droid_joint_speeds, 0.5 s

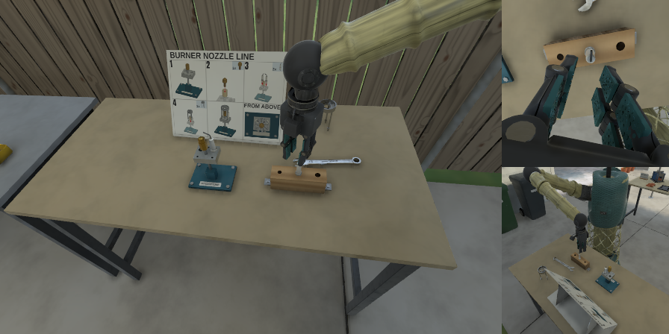R joints 126 32 54 114 -66 -66 -57, 660 -81 161, 1 0 -100, -83 -56 -1, 31. Torso joints 623. Base. Camera 279 147 626, 63 -17 -76, -34 -94 -8

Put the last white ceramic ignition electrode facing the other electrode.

[-0.01, 0.01, 0.00, 0.01, -0.02, 0.00, 0.01, 0.73, 0.000, 0.000, 0.000, 0.000]
